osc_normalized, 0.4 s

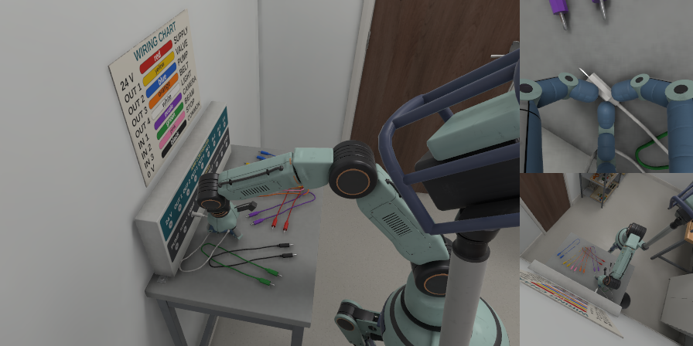R 548 78 4, 6 -32 -95, -15 93 -32, 15, tips 0 -17 130, 12 7 133, -13 7 132. Base. Camera 131 664 829, 35 -68 -64, -89 -45 -2

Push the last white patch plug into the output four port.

[0.000, 0.000, 0.004, 0.000, 0.000, 0.000, 0.85, 0.000, -0.025, -0.001, -0.002, 0.002, -0.005, 0.021, -0.014, 0.001, 0.000, 0.000, 0.000]
